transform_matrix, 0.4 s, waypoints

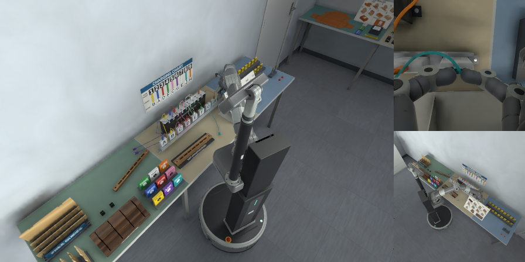R 786 -280 131, 29 4 -96, 33 -94 6, 5, tips 0 -16 159, 30 95 176, 0 12 162, -30 95 177. Base. Camera -527 623 1442, 58 -29 -76, -45 -89 0
matrix: 0.898 0.334 0.286 0.786 0.337 -0.941 0.041 -0.280 0.283 0.060 -0.957 0.131; gripper: 0.005; thumb: 0.000 -0.016 0.159; index: 0.030 0.095 0.176; middle: 0.000 0.012 0.162; ring: -0.030 0.095 0.177
base: 0.000 0.000 0.000

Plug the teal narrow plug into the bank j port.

matrix: 0.900 0.335 0.279 0.785 0.336 -0.941 0.045 -0.281 0.277 0.053 -0.959 0.117; gripper: 0.000; thumb: 0.000 -0.005 0.153; middle: 0.000 -0.006 0.151
